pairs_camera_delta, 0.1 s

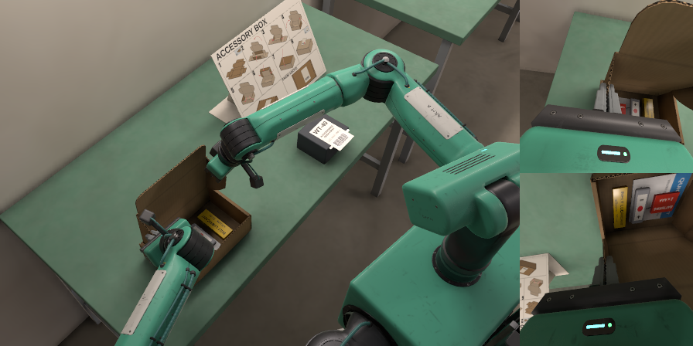R -103 1 1221, -29 36 89, -62 64 -46, 2. L -253 150 1120, -56 -1 83, 67 -60 44, 2. Base. Camera 2017, 0 -60 -80

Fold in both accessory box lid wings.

R: position x=+16 y=+23 z=+4 rotation rx=+6.7 ry=-4.5 rz=+10.2 grip=-2 | L: position x=+16 y=+18 z=+8 rotation rx=+8.5 ry=-10.0 rz=+0.4 grip=-2 | base forward=+0 left=+0 turn_left=+0.0
